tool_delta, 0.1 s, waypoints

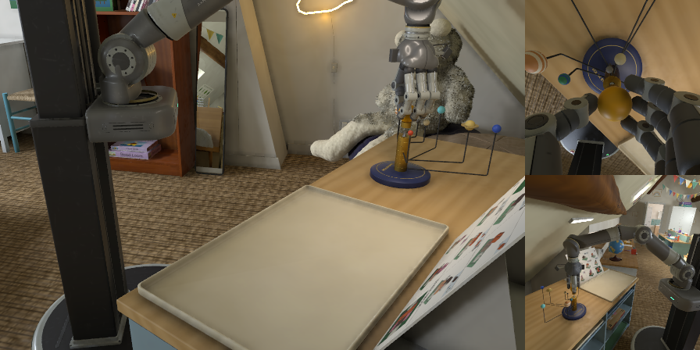R 376 294 1159, 0 100 0, 21 0 -98, 42, tips 0 -31 176, 30 23 177, 0 35 179, -30 23 176. Base. Camera 1207, 0 38 92, 100 0 0

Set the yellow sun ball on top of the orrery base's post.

R499497507500500500485t500508498i500500500m500487497r500499500 B500500500
